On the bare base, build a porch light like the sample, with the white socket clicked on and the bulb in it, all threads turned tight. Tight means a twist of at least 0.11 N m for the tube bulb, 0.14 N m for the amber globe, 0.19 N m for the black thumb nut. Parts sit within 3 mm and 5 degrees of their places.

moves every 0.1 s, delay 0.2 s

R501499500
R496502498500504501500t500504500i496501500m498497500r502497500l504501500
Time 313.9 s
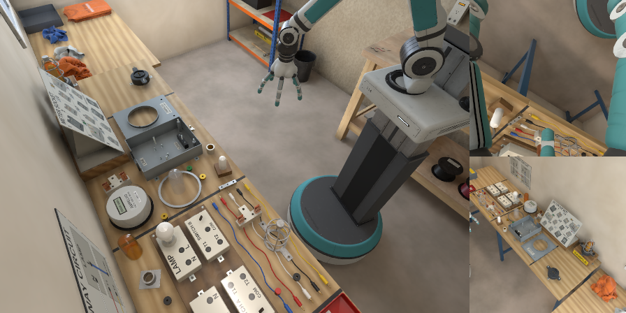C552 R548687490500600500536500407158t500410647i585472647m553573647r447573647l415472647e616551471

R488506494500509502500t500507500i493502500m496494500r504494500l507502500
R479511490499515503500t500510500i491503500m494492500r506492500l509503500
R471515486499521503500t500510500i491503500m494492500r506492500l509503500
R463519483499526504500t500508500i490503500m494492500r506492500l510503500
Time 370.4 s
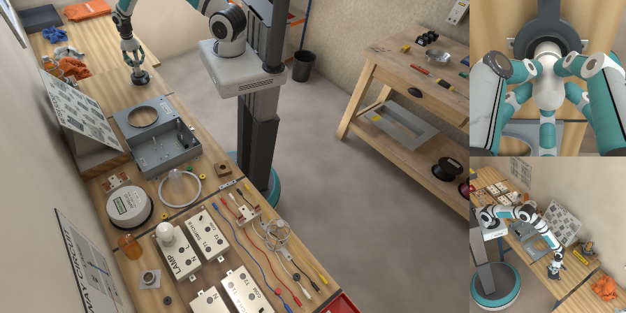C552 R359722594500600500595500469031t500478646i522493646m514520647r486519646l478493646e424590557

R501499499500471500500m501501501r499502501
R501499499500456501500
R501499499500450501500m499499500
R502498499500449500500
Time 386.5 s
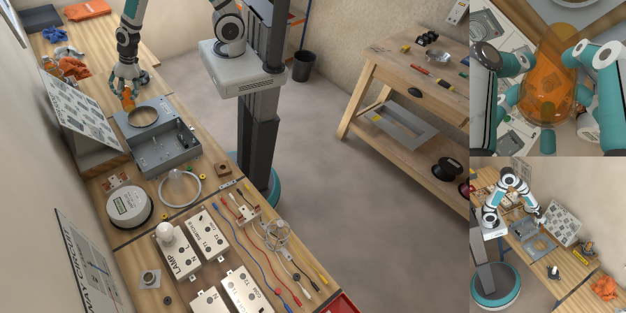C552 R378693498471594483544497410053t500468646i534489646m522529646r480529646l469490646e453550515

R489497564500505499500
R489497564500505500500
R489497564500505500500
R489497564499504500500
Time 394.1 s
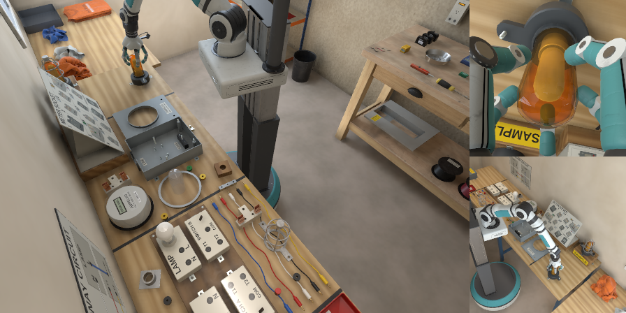C552 R359719594487599497502497400064t500460647i538488646m524533647r477532647l462488647e428585558

R500498499503466495500
R500499498504466495500
R500499498505466496500
R501498499504475498500
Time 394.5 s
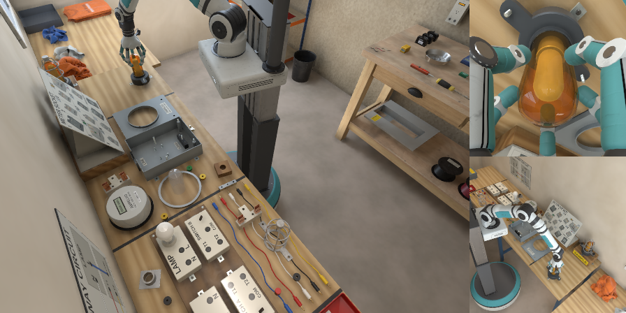C552 R359719594495600496545498411064t500460647i538488646m524533647r477532647l462488647e426587558

R502498499502489499500
hold
hold
hold
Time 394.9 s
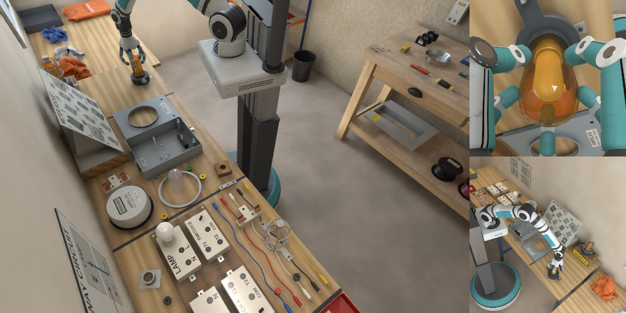C552 R359719594501600500573500432064t500460647i538488646m524533647r477532647l462488647e425588556

hold
R501499499
R501499498
hold
R502499498
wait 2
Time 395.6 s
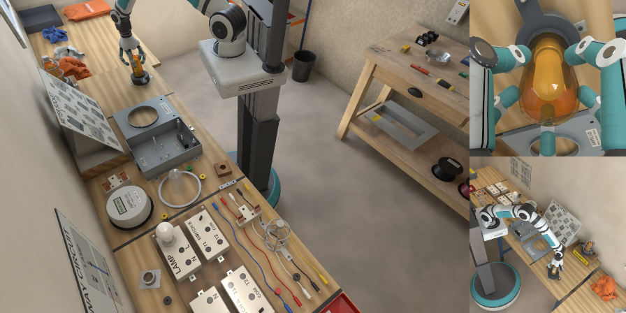C552 R359719593501600500573500432064t500460647i538488646m524533647r477532647l462488647e424588556

Rt500502500m499499500r501499500l501500500
Rt500505500i496501500m497496500r503496500l505501500
Rt500506500r503496500
Rt500503500i496501500m497496500r503496500l505501500
Rt500500499i501500500m497496500r503496500l505502500
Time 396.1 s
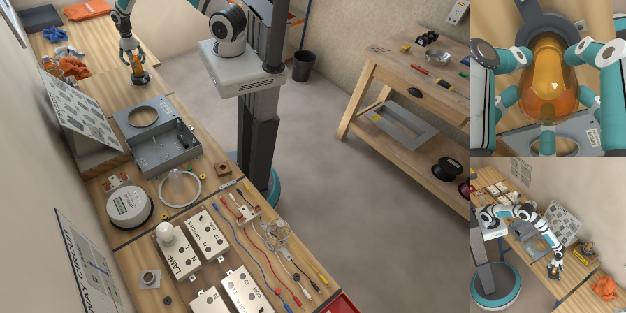C552 R359720593500600500573500432059t500463647i536488646m522531647r478530647l464489647e424588556

Rm497496500r503496500l505502500
Rm500500499r503496500l501500500
Rt500506499i492502498m496495498r503496498l506502498
Rt500512497i485504496m492489495r507491495l513505495
Rt500516494i480506492m488484492r511486491l519507491
R501499500500501500500i482506493r511485492
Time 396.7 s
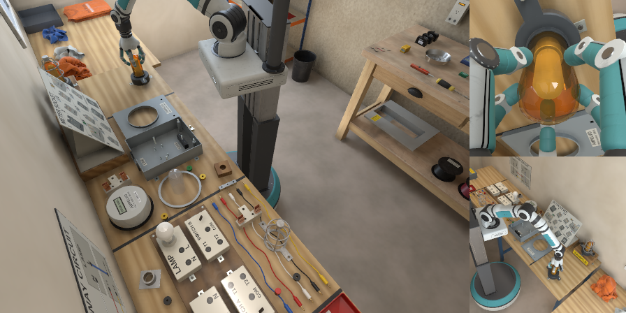C552 R359720593501600500573500432052t500464647i536488647m521528647r481526647l468489647e424588556

R501499499500518500500t500514495
R502499499500539500500
R502499500500550501500i482505493
R503499499500553500500
R503499499500554500500
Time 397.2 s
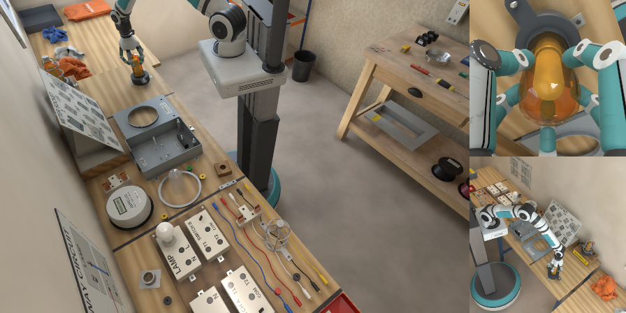C552 R359720593500600500543500410051t500465646i535489646m520527646r482525646l469490646e424588556

R503499499500554500500
R504499499500554500500
R504499498499553500500
R504499498499553500500
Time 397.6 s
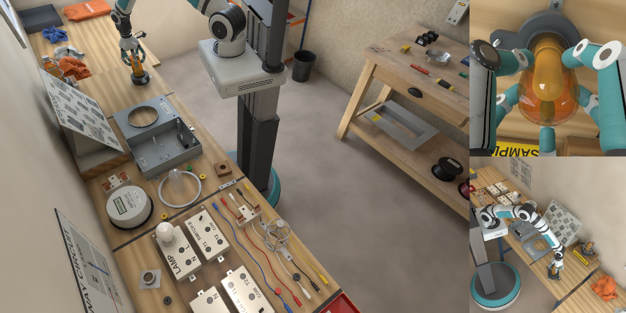C552 R359720594500600500475500403051t500465647i534489646m519527646r481525646l469490646e424588556

R504499497500554500500
R504499497500554500500
R504499496499553500500
R503499496499553500500
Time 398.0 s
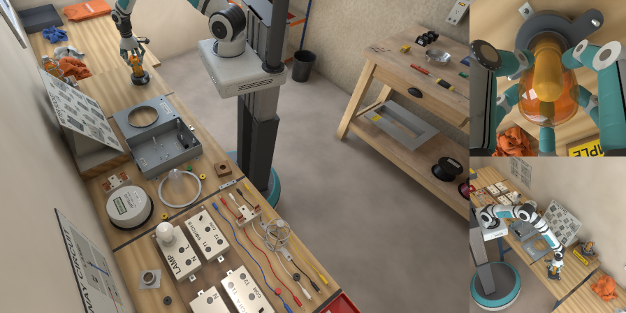C552 R359720594500600500409500459051t500465647i534490646m519528646r480525647l468490647e425588556

R503499496499554500500
R503499496500554500500i484503494m491483493r513486492
R502499495500553500500
R502499495499553500500
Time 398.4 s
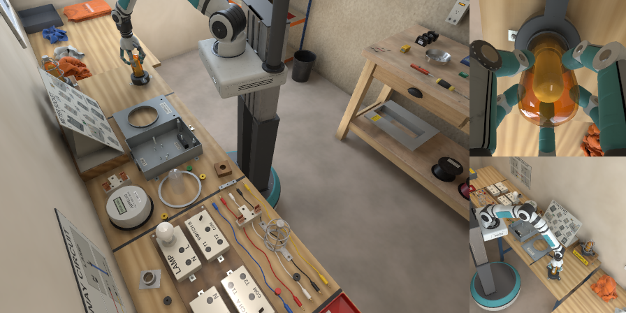C552 R359720594499600500404499527051t500466646i534490646m518528646r480526647l468490647e425588556

R501499495499553500500
R501499496499553500500
R501499496499554500500
R500499496500554500500
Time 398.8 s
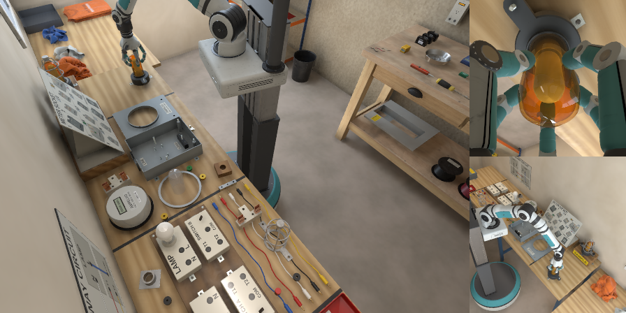C552 R360720594500600500451499587051t500466646i534490646m519529647r481526647l468491646e425588556

R500499496500553500500
R500499496499553500500
R499499497499553500500t500512495i483503493r512483491
R499499497500554500500
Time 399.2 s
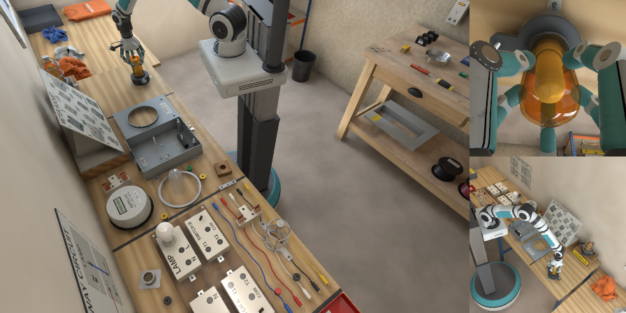C552 R360720594500600501537499593051t500467646i534490646m520529647r481527647l469491646e425588556

R499499498500554500500
R500499498500553501500
R500499498500553501500
R500499499500553500500
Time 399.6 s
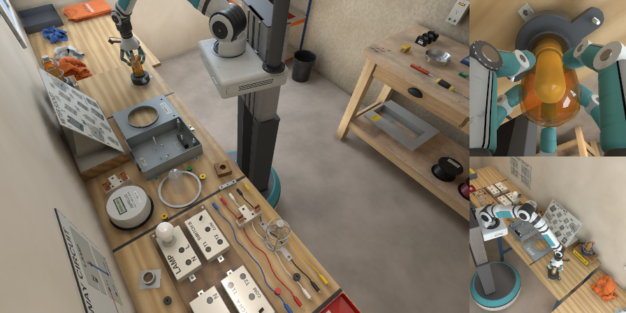C552 R360720593501600500592499538051t500466646i534490646m520528647r482527646l469491646e424588556

R500499499499543500500
R500499499500523501500i482505493m487484491r510484491
hold
hold
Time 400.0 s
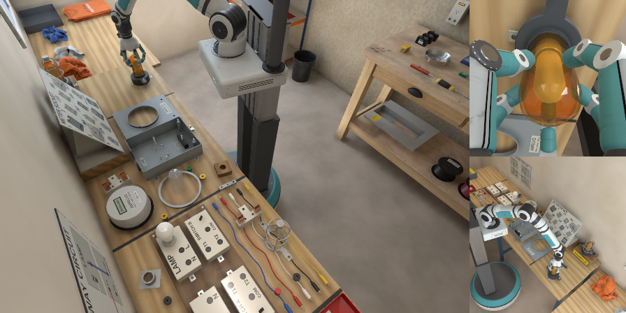C552 R359721593501600500597499476051t500466646i535489646m521528647r482526646l470491646e424589556

Rt500510496i485504495m491487494r508488494l514505494
Rt500504498i494502498m496495498r503495498l505502498
Rt500499500i500499500m500500501r501500500l499500500
Ri501500500m501500500r500501500
Rt500499500m501500500
Ri500499500m500500499r499500500l499500500
Rt500497500i502499500m501501500r498501500l498499500
R502499499500496500500t500496500i503498500m502503500r497503500l497499500
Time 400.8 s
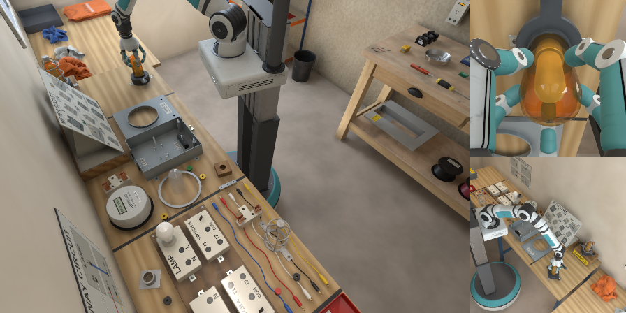C552 R359721593500600501595500470055t500464646i537489646m522530647r481528647l468490646e424588556

R502499499500478500500t500497500
R502498499500458500500t500499500i501499500l497499500
R502498499500449500500i499500500r498502500l497499500
R501498499500448500500
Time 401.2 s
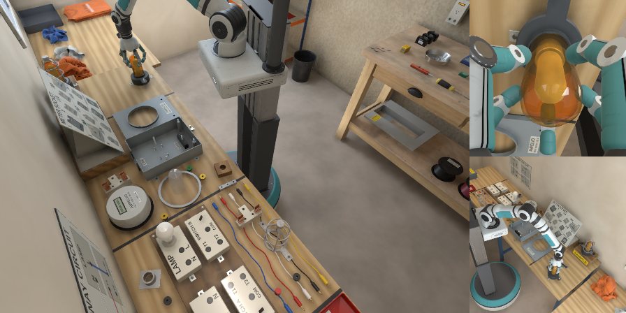C552 R359721593500600500600500501062t500460646i539487647m524532647r478530647l465489647e424588556

R501499499500447500500l498499500
R502499500500447500500
R502499500500447500500
R502499499500447500500
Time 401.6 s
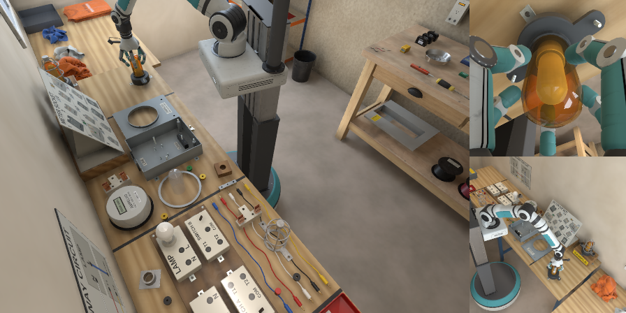C552 R359721593500600500576500565064t500460646i538488646m524533647r477532647l462488647e424588556

R502499499500447500500
R501499499500447500500
R501498500500447500500
R502499500500447500500
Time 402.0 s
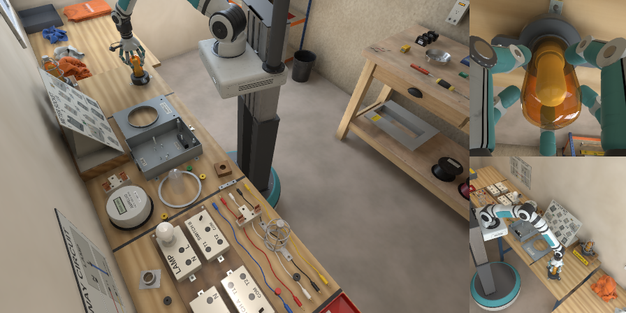C552 R359721593500600500498500600064t500460646i538488646m524533647r477532647l462488647e424588556

R502499500500448500500
R502499499500464500500
hold
hold
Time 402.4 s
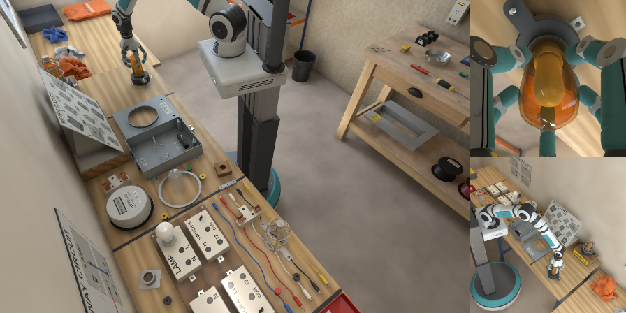C552 R360721593500600500435500576064t500460646i538488646m524533647r476532647l462488647e424588556

R501498499500500500500
hold
R501499500t500501500i499500500m499499500r501499500l501500500
Rt500504500i496501500m497496500r503496500l504501500
Rt500505500l505501500
Rt500505500i496502500m497495500r501500500l505501500
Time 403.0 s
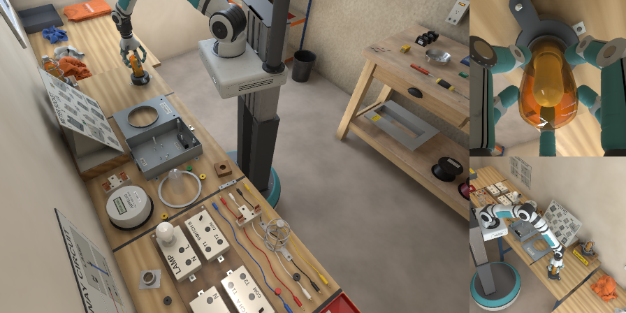C552 R359721593500600500433500574063t500461646i538488646m524532647r477532647l462488647e424588556

Rt500505500i496502500m497495500r500501500l505501500
Rt500505500i496501500m499499500l501500500
Rt500500501i495501500
Rt500499500i495501500
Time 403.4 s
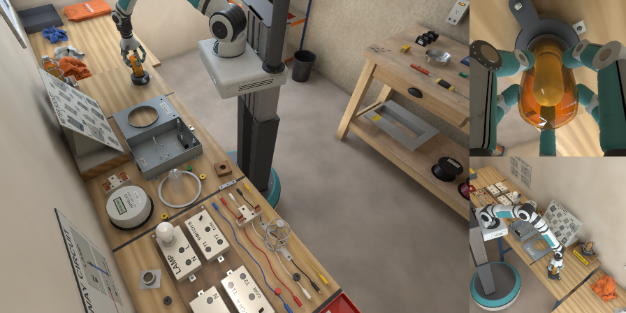C552 R359721593500600500433500574056t500466647i534489646m521529647r478531647l466489647e424588556

Rt500502499i499500499m498497498r501498499l503501499
Rt500506498i495502498m495492497r505494498l508503498
Rt500510497i490503496m492489495r507490496l512504496
Rt500510496i488504495m491487495r508489495l514504495
R501498499500501500500i488504495r508489496
R501498499500517500500l513504495
R501498499500537500500m491488495
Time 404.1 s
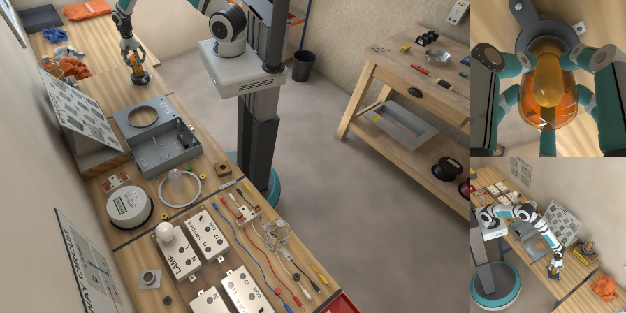C552 R359721593500600500433500575053t500469646i530490646m521528647r478530646l467489647e424588556

R501498499500548500500
R502499499500550500500
R502499499500550500500
R502498499500551500500
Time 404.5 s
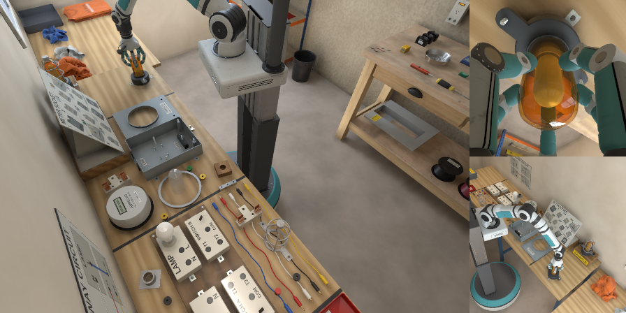C552 R359721593500600500472500596053t500469646i530490646m521528647r479530646l467490647e424588556

R503499499500551500500
R503499498500551500500
R503498498500551500500
R503499498500550500500i489505496m489489495r505489496l512503496
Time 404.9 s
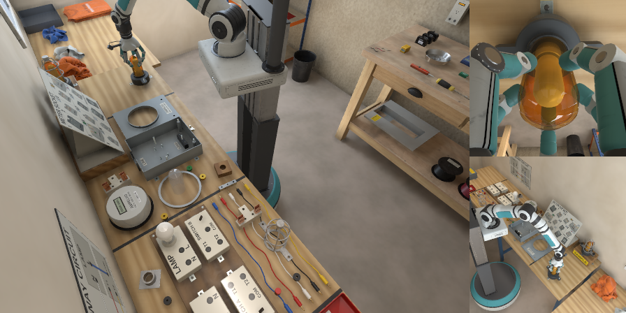C552 R359721593500600500553500585053t500469646i531490646m522528647r479530646l468490646e424588556

R503499498499550500500
R503498498499550500500
R503499497500544500500
R503499497500534500500i489507495m487490494l512502495
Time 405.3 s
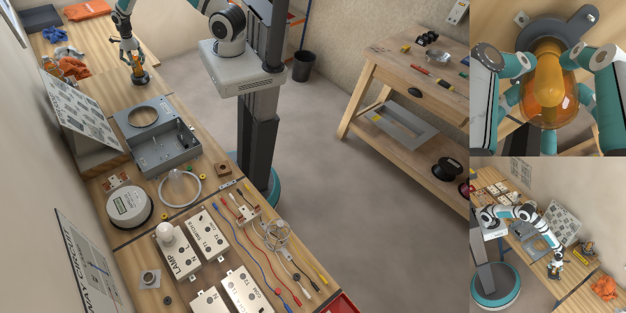C552 R359721594500600500597500526053t500468646i531489646m522528647r480530646l468490647e424589556

R503498497499525500500
R503498497499518500500i489508495m486491494r503489496l512501495
R503499497500511499500i490511495m483493495r501488497l512498496
Ri491514495m481495495r500487497l513496496
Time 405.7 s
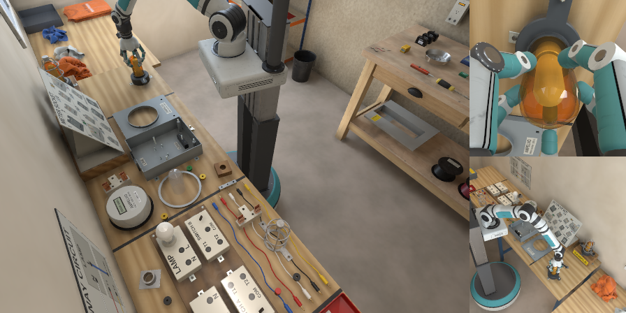C552 R359721594500600500598500480053t500468646i531486647m525525647r482531646l468492646e424589556

R503499497499503500500
Rt501509497i491516495m480495494r499486496l513494496
hold
R501499499500500500500t501509497r498485496
